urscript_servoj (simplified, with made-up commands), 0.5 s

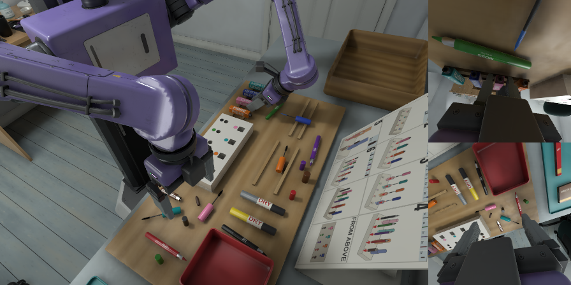R joints 138 26 40 90 110 86 -168, 539 -175 188, 0 0 -100, 0 -100 0, 94. L joints 125 35 24 98 -3 -95 60, 383 255 35, -63 -13 -77, 20 -98 0, 30. Torso joints 657. Base. Camera 773 -312 610, -49 46 -74, 74 67 -7
right: servoj([2.4092, 0.4478, 0.6955, 1.5641, 1.9172, 1.5003, -2.9294])
right: rq_move(0)
left: servoj([2.1826, 0.6125, 0.4142, 1.7126, -0.0524, -1.6510, 1.0544])
left: rq_move(174)
set_torso([0.657])
set_base([0.000, 0.000, 0.0000])

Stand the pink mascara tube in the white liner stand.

right: servoj([2.4099, 0.4485, 0.6954, 1.5656, 1.9171, 1.4998, -2.9286])
left: servoj([2.2276, 0.6291, 0.4146, 1.7340, -0.0404, -1.6691, 1.0540])
left: rq_move(255)
